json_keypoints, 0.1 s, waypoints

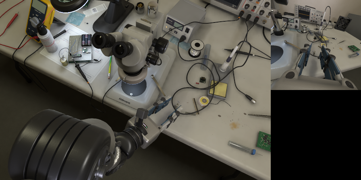R 660 -37 64, 89 -32 -32, -34 -94 0, 36. Camera 375 -68 786, 37 20 -91, 46 -89 -1
{"arm": {"points": [553.9, 2.0, 102.8, 670.2, -10.5, 63.8, 650.8, -63.5, 63.8]}}

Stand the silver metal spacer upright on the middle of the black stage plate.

{"arm": {"points": [566.7, -4.2, 92.6, 681.6, -20.4, 53.7, 665.5, -65.0, 53.9]}}
